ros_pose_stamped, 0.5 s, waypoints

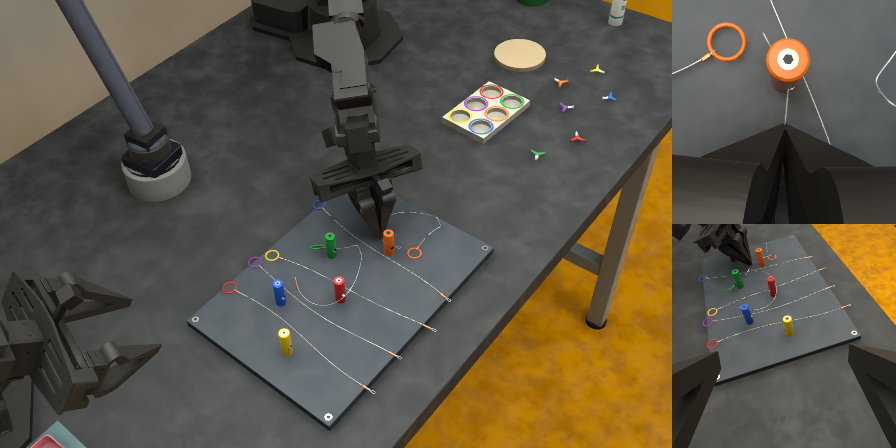R 306 -329 193, 30 76 -58, 91 -40 -6, 66. L 370 46 12, 26 -20 -94, -59 -80 1, 0. Camera 759 -598 819, -40 56 -72, 85 52 -7
right_pose: {position: {x: 0.3062, y: -0.3292, z: 0.1928}, orientation: {x: -0.753, y: -0.473, z: -0.367, w: 0.272}}
right_gripper: {position: 0.0660}
left_pose: {position: {x: 0.3703, y: 0.0463, z: 0.0124}, orientation: {x: 0.936, y: -0.308, z: 0.159, w: 0.056}}
left_gripper: {position: 0.0000}

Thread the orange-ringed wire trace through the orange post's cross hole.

right_pose: {position: {x: 0.3061, y: -0.3292, z: 0.1928}, orientation: {x: -0.753, y: -0.473, z: -0.368, w: 0.271}}
left_pose: {position: {x: 0.3781, y: 0.0328, z: 0.0190}, orientation: {x: 0.970, y: -0.184, z: 0.152, w: 0.035}}
